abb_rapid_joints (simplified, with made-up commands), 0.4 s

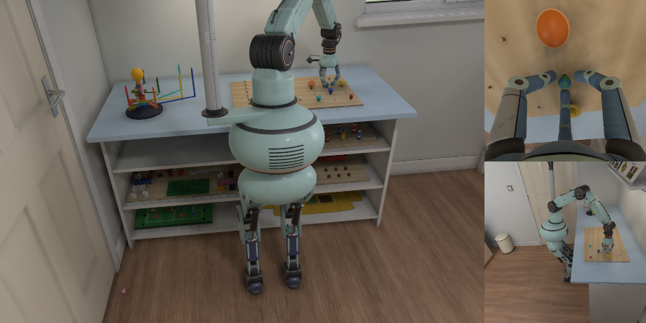R joints 38 53 80 7 41 0, 451 -365 814, 0 0 -100, 74 -68 0, 32, tips 0 -24 146, 21 12 146, -21 12 146. Torso joints 291. Base. Camera -1275 254 1536, 84 -9 -54, -14 -99 -5
MoveAbsJ [37.5,53.3,80.0,6.7,41.3,0.1], v10, fine, tool0;
g_MoveTo 32.5;
Set_thumb [0.0,-24.3,146.5];
Set_index [21.0,12.3,146.4];
Set_middle [-21.0,11.9,146.3];
Set_torso [291.1];
Set_base [0.0,0.0,0.0];

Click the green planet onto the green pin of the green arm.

g_MoveTo 20.7;
Set_thumb [0.0,-17.0,146.5];
Set_index [15.5,9.0,146.4];
Set_middle [-15.4,9.1,146.3];
